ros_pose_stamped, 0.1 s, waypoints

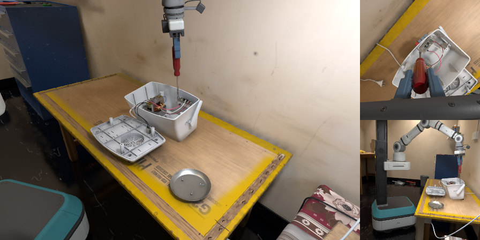R 508 -524 329, 14 -7 -99, -93 -34 -11, 25. Base. Camera -262 -711 528, 83 18 -52, 23 -97 4
pose: {position: {x: 0.5085, y: -0.5245, z: 0.3294}, orientation: {x: -0.816, y: 0.573, z: -0.076, w: 0.012}}
gripper: {position: 0.0255}
base: {forward: 0.0000, left: 0.0000, turn_left: 0.000}

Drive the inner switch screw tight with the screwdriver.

pose: {position: {x: 0.5083, y: -0.5244, z: 0.3298}, orientation: {x: -0.813, y: 0.578, z: -0.072, w: 0.012}}
gripper: {position: 0.0004}
base: {forward: 0.0002, left: 0.0000, turn_left: 0.000}
